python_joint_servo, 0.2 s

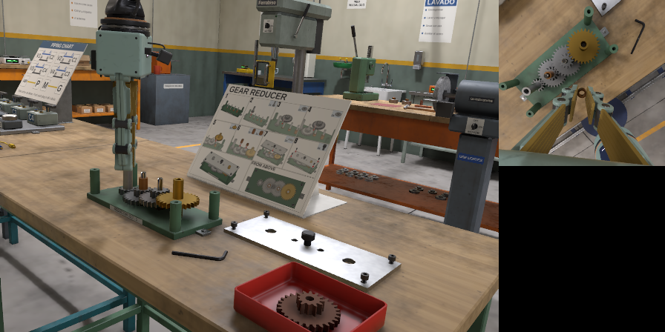R joints 14 19 131 0 30 32, 539 -125 139, 0 0 -100, -72 -70 0, 18. Torso joints 81. Base. Camera 36 -883 356, 74 63 -24, 66 -75 7
arm.servo_j([0.241, 0.324, 2.292, 0.001, 0.528, 0.555])
arm.gripper.move(0.018)
torso.move(0.081)
base.move(0.000, 0.000, 0.000)

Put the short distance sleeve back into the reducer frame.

arm.servo_j([0.231, 0.379, 2.206, 0.003, 0.557, 0.565])
arm.gripper.move(0.000)
